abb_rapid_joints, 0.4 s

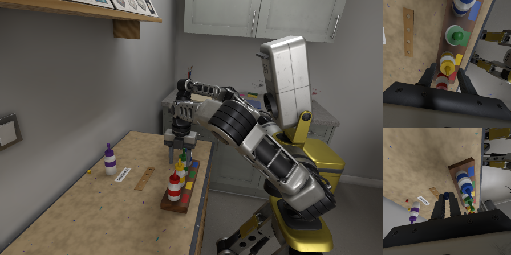R joints 115 63 -94 102 -62 86 -32, 431 -234 1055, 9 38 -92, -96 28 2, 12. L joints 132 4 -117 87 -45 74 148, 405 -27 1024, 0 0 -100, -99 14 0, 51. Torso joints 350. Base. Camera 362 685 1481, 1 -91 -40, -100 -4 6
T_ROB_R: MoveAbsJ [114.8,63.2,-94.1,102.1,-61.5,86.2,-31.9], vmax, fine, tool0;
T_ROB_R: g_MoveTo 11.9;
T_ROB_L: MoveAbsJ [131.9,4.0,-117.3,87.1,-45.2,74.5,148.4], vmax, fine, tool0;
T_ROB_L: g_MoveTo 51.5;
Set_torso [349.9];
Set_base [0.0,0.0,0.0];

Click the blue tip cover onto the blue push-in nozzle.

T_ROB_R: MoveAbsJ [113.5,61.4,-89.5,109.4,-55.3,84.4,-37.3], vmax, fine, tool0;
T_ROB_R: g_MoveTo 0.4;
T_ROB_L: MoveAbsJ [133.1,2.5,-121.0,88.2,-42.8,70.8,164.7], vmax, fine, tool0;
